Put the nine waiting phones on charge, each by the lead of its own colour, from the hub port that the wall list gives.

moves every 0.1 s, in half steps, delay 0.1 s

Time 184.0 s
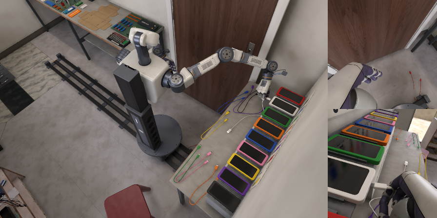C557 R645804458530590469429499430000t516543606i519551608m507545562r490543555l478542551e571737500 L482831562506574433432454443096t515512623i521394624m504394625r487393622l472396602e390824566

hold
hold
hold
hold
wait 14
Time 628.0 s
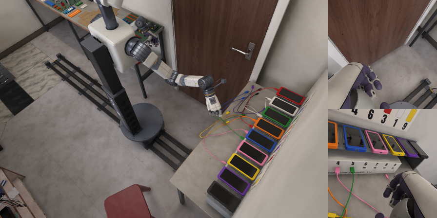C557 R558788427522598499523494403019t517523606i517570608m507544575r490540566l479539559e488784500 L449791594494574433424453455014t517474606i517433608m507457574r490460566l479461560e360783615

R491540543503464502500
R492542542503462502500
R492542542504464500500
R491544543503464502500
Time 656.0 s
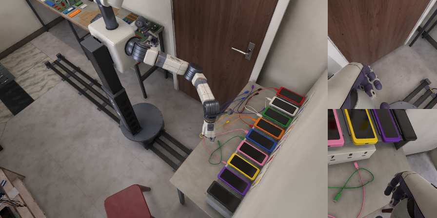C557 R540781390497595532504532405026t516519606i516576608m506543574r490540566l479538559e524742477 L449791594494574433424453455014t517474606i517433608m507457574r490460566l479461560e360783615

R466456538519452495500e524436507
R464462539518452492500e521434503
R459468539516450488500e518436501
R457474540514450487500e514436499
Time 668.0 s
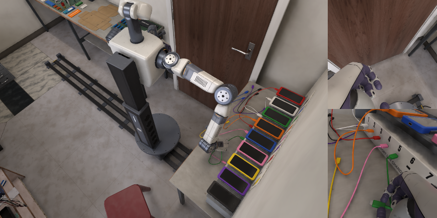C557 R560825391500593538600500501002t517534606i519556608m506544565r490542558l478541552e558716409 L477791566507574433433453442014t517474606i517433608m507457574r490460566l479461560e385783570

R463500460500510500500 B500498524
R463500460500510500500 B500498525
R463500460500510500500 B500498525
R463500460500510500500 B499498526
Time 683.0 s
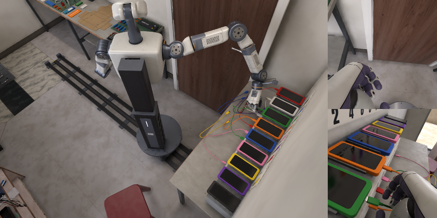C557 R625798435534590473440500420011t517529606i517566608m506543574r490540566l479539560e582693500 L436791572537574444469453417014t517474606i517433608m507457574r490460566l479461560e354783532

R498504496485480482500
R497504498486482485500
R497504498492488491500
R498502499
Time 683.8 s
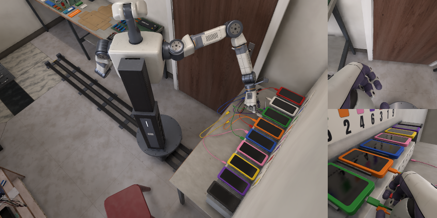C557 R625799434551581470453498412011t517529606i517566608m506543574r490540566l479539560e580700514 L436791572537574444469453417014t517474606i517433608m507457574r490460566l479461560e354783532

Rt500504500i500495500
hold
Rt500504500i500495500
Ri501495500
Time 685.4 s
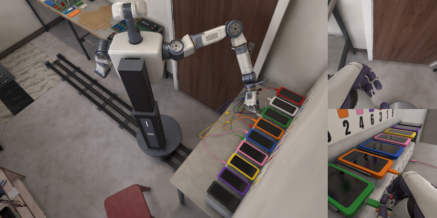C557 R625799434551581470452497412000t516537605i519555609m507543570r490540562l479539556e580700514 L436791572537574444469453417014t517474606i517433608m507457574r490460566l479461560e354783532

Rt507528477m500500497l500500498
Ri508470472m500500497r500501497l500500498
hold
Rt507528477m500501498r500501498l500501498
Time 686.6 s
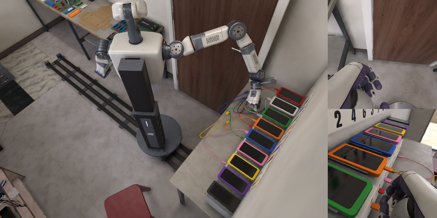C557 R625798435535590473440500420000t516544603i520550606m507545563r490542556l478542551e582692500 L436791572537574444469453417014t517474606i517433608m507457574r490460566l479461560e354783532

R501500498t506521484i505478482
Rt506518487i505482485
Rt504509494i502491493m500501498r500501498l500501499
Rt504507495i502493494m500501497l500501498
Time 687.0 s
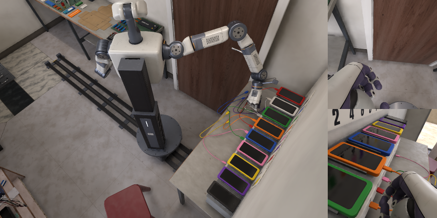C557 R625797435533591474438500421000t515543604i520549607m507545563r490543556l478542551e582692499 L436791572537574444469453417014t517474606i517433608m507457574r490460566l479461560e354783532

Rt504509494i503492493r500501498
Rt504508494i503492493m500501498r500501498l500501498
Rt503504497i502496497m500501498r500501498
Rt503499500i502501500m500501498
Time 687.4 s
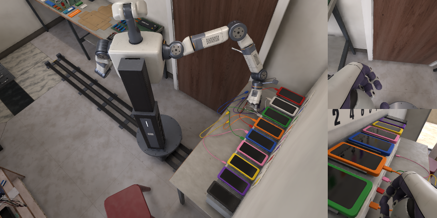C557 R625798435533591474438500421000t515542603i520550606m507546560r490544554l478543549e582692499 L436791572537574444469453417014t517474606i517433608m507457574r490460566l479461560e354783532

Rt502496501i501504501m500499501r499501500l500499501
Rm500498504r500499503l501498503
Rt500497501m500498506r500499505l501498505
R499500502t502509495i501490494m500499506r500498505l502498505
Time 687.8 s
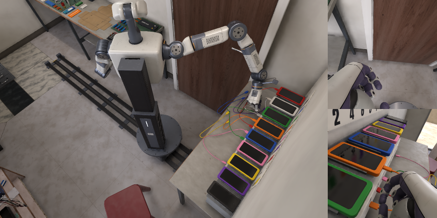C557 R625797435533591474438500421000t517539604i521553607m507546560r490544554l477542549e582692499 L436791572537574444469453417014t517474606i517433608m507457574r490460566l479461560e354783532

Rt504521486i504481485l501499503
Rt500498502i500502502m499499510r500498508l501498507
Rt500498503i501504503
hold
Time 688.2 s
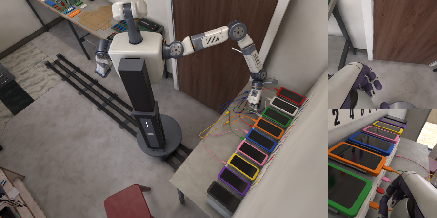C557 R625798436533591474438500421000t517541603i520551606m507544568r490541560l479540555e582692499 L436791572537574444469453417014t517474606i517433608m507457574r490460566l479461560e354783532

Rt500500501i500502501r500500502
Rt500502500i499500500
R489500507501494503500t500488500i498513500
R468500523504482509500t500488500i498512500
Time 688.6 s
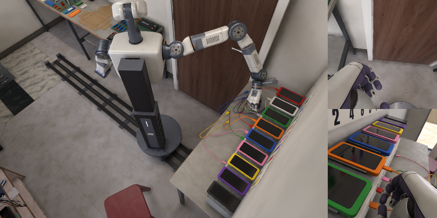C557 R625797436533591474438500421000t517539606i520554608m506543575r490540566l479539559e582692499 L436791572537574444469453417014t517474606i517433608m507457574r490460566l479461560e354783532

R453502538506472513500i499510500
R449506540505466515500t500497500
R454512536505466515500i499500500
R461518531505466515500
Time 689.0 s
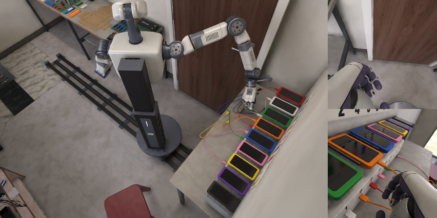C557 R616799443529594484456498410012t517528606i518567608m506543575r490540566l479539559e579687507 L436791572537574444469453417014t517474606i517433608m507457574r490460566l479461560e354783532

R469526526505466515500
R473534524507466516500t500501500
R476542518505470515500
R482552511505474512500
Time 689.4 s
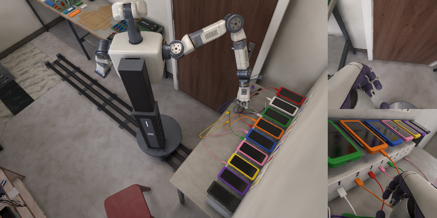C557 R610803448523597493477499403012t517528606i517566608m506543574r490540566l479539559e578688511 L436791572537574444469453417014t517474606i517433608m507457574r490460566l479461560e354783532

R489548503504482509500
R497526501502492504500
hold
R500500500
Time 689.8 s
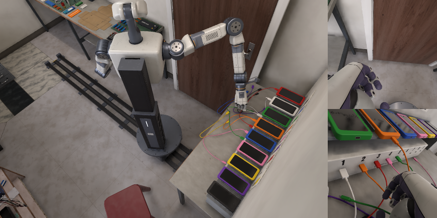C557 R607812450517599498490500401011t517529606i517566608m506543574r490540566l479539559e580695513 L437791572537574444469453417014t517474606i517433608m507457574r490460566l479461560e354783532

hold
hold
R504518498
R505536496
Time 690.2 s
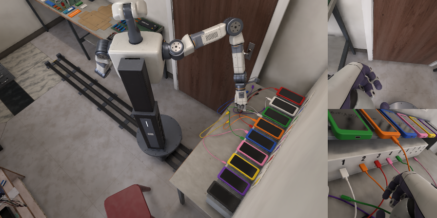C557 R607812450517599498490500401011t517529606i517566608m506543574r490540566l479539559e580696513 L436791572537574444469453417014t517474606i517433608m507457574r490460566l479461560e354783532

R504538493
R505530496
R501516498
hold
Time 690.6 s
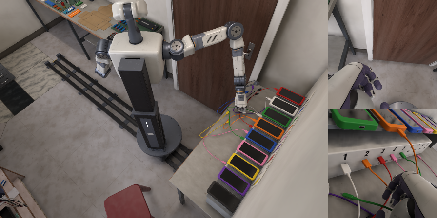C557 R608819449517599498490500401011t517529606i517566608m506543574r490540566l479539559e581702512 L437791572537574444469453417014t517474606i517433608m507457574r490460566l479461560e354783532

hold
R500500500
Rt500504501i500495500
hold
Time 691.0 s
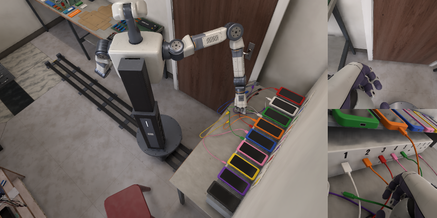C557 R608820449517599498490500401011t517529606i517566608m506543574r490540566l479539559e581703512 L436791572537574444469453417014t517474606i517433608m507457574r490460566l479461560e354783532

Rt500504500i500495499
Ri501495500
Ri501495500
Rt500501500i500495500
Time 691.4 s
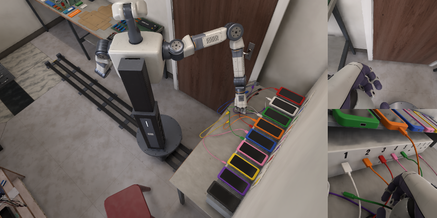C557 R608820449517599498490500401003t517533606i518560609m506543574r490540566l479539559e581703511 L436791572537574444469453417014t517474606i517433608m507457574r490460566l479461560e354783532

Rt500502500i500495499
Rt500503500i500495499
Rt500503500i500495499
Rt500503500i500495499
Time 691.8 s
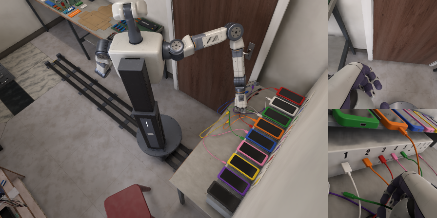C557 R608820449517599498490500401000t517536606i519555608m506543574r490540566l479539559e581703511 L436791572537574444469453417014t517474606i517433608m507457574r490460566l479461560e354783532

Rt500503500i501495499
Rt500503500i501495499
Rt500504500
Rt500505499
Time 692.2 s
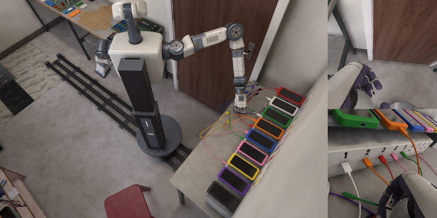C557 R608820449517599498490500401000t517537607i519551609m506543574r490540566l479539559e581703511 L436791572537574444469453417014t517474606i517433608m507457574r490460566l479461560e354783532

Rt500502498i500498498
Rt501506496i501494496m500500498r500500498l500500499
Rt501509495i502491494m500500497r500500497l500500497
Rt501510495i502491494m500500497l501500497
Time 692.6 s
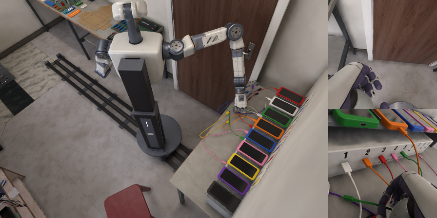C557 R608820449517599498490500401000t518538607i519551608m506543573r490540565l479539559e581703511 L436791572537574444469453417014t517474606i517433608m507457574r490460566l479461560e354783532

Rm500500497r500500497
Rt501509495m500500497r500500497l501501497
R500498500m500500497
R497492501m500500497r500500497l500500498
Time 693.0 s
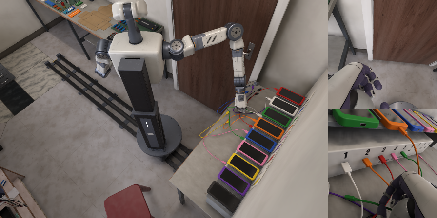C557 R608820449517599498490500401000t517538607i519551608m506543569r490540561l479540555e581703511 L436791572537574444469453417014t517474606i517433608m507457574r490460566l479461560e354783532

R497484501m500500497r500501497l500500498
R495476501m500500497l500500498
R492466502m500500497r500501498l500501498
R487452502m500500497r500501498
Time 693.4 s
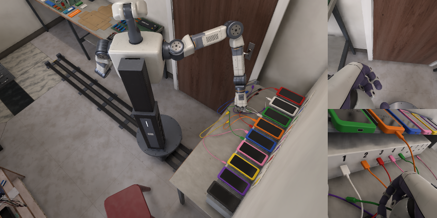C557 R607816449517599498490500401000t517538607i519551608m506543566r490541558l479540553e580700513 L437791572537574444469453417014t517474606i517433608m507457574r490460566l479461560e354783532

R486444501m500501498l500501499
R491462499r499501499l500501499
R496486500m500501499r499501499
hold
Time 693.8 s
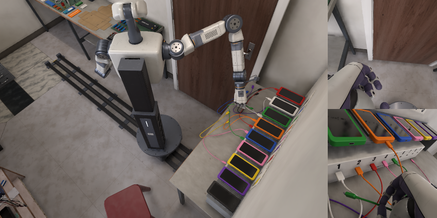C557 R605807449517599498490500401000t517538607i519551608m506544563r490542556l478541551e578692515 L436791572537574444469453417014t517474606i517433608m507457574r490460566l479461560e354783532

Rr500501499
hold
hold
hold
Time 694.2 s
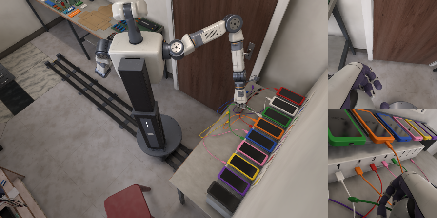C557 R605807449517599498490500401000t517538607i519551608m506545563r490543556l478541551e578692515 L436791572537574444469453417014t517474606i517433608m507457574r490460566l479461560e354783532

R497464501498506499500
R494428499499512497500
R489408498498514496500
R484408496497516498500
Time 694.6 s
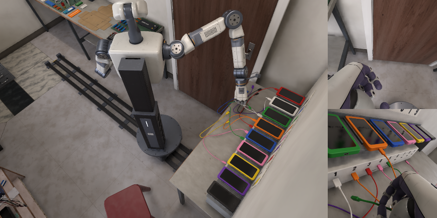C557 R604798449518598497484500401000t517538607i519551608m506545563r490543556l478541551e576684514 L437791572537574444469453417014t517474606i517433608m507457574r490460566l479461560e354783532

R482410492497518498500
R474416485496522495500e464422479
R459436472494530494500e471444483
R447454460494536494500e481466489
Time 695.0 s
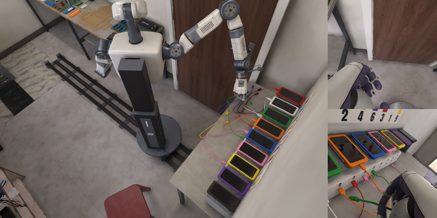C557 R599780447520598491471497404000t517538607i519551608m506545563r490543556l478541551e569667510 L437791572537574444469453417014t517474606i517433608m507457574r490460566l479461560e354783532

R438476451494538494500e495492493
R436488447493536492500e503502490
R434498446493538492500
R435500444492538493500
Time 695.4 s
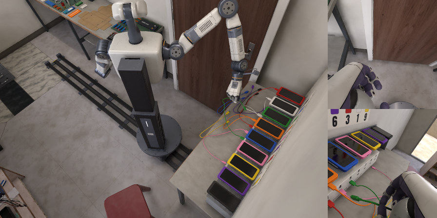C557 R586775436522596481446496416000t517538607i519551608m506545563r490543556l478541551e567663508 L436791572537574444469453417014t517474606i517433608m507457574r490460566l479461560e354783532

R433500443494538494500
R432498445492538493500
R434498446492538493500
R434502446492538493500
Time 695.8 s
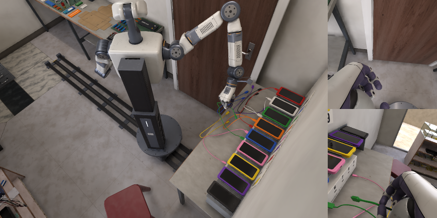C557 R571774422520593469422496437000t517538607i519551608m506545563r490543556l478541551e571666501 L436791572537574444469453417014t517474606i517433608m507457574r490460566l479461560e354783532

R436514447495536493500e522530462
R439526446494536494500e530548464
R447548451494532494500e535566463
R459566463494526494500e535578463
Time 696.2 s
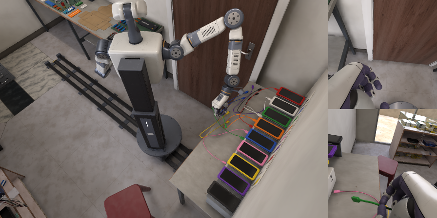C557 R559778412516591462410497457000t517538607i519551608m506545563r490543556l478541551e575671495 L436791572537574444469453417014t517474606i517433608m507457574r490460566l479461560e354783532

R469580473496522495500e533586466
R475584479497518498500e529590470
R482588483498514499500e521588471
R486590485499510497500
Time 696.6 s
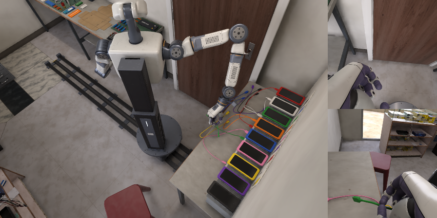C557 R552795406512590457404499471000t517538607i519551608m506545563r490543556l478541551e581689488 L436791572537574444469453417014t517474606i517433608m507457574r490460566l479461560e354783532

R493592489499508497500
R499590490
R504584493
R506570497
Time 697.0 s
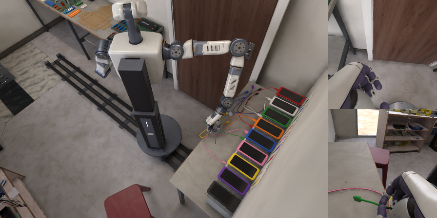C557 R551814403511589456403500475000t517538607i519551608m506545563r490543556l478541551e584706481 L436791572537574444469453417014t517474606i517433608m507457574r490460566l479461560e354784532

R504542500
hold
hold
hold
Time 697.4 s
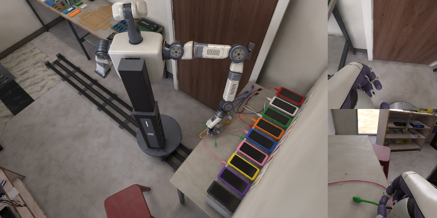C557 R552821403511589456403500475000t517538607i519551608m506545563r490543556l478541551e583713477 L437791572537574444469453417014t517474606i517433608m507457574r490460566l479461560e354784532

R500500500
hold
R503514490500494500500
R509536475500482500500
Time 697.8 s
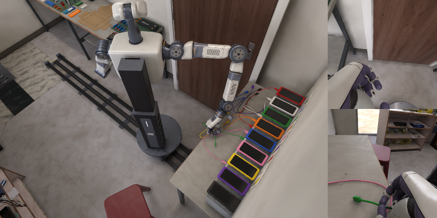C557 R552822403511589456403500475000t517538607i519551608m506545563r490543556l478541551e583713477 L436791572537574444469453417014t517474606i517433608m507457574r490460566l479461560e354784532

R512548468500476500500
R512544470500478500500
R509528480500484500500
hold
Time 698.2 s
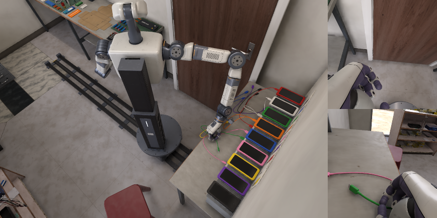C557 R555830397517589459408500461000t517538607i519551608m506545563r490543556l478541551e582721473 L437791572537574444469453417014t517474606i517433608m507457574r490460566l479461560e354784532

hold
hold
hold
hold
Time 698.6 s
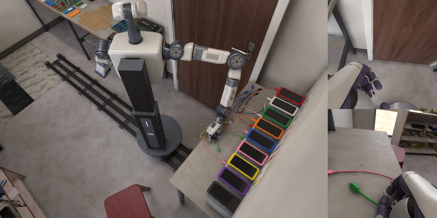C557 R555831397518589459409500459000t517538607i519551608m506545563r490543556l478541551e582722473 L436791572537574444469453417014t517474606i517433608m507457574r490460566l479461560e354784532

hold
hold
hold
hold
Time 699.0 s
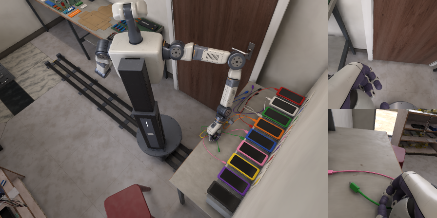C557 R555831397518589459409500459000t517538607i519551608m506545563r490543556l478541551e582722473 L436791572537574444469453417014t517474606i517433608m507457574r490460566l479461560e354784532

hold
hold
hold
Rt501504497i501497497m500500502r500499502l500499501
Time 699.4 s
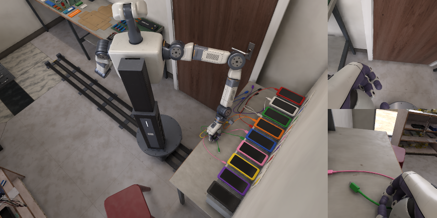C557 R555831397518589459409500459000t517538607i519551608m506545563r490543556l478541551e582722473 L436791572537574444469453417014t517474606i517433608m507457574r490460566l479461560e354784532

R501500498t500496499i499508499m500499507r500498507l501499505
Rt500490500i498515500r500498506l501497506
Rt500488501i498515500m500499508l501499506
Rt500491502m500500505r500500502
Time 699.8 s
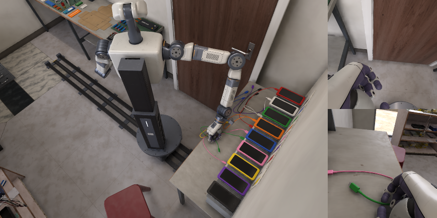C557 R555831397518589459409500459005t517532606i518561608m506544569r490541562l479539556e582722473 L436791572537574444469453417014t517474606i517433608m507457574r490460566l479461560e354784532

Rt500497500i500503500m500500504r500500502l500500503
Rr500500502
Rr500500502
Rr500500502
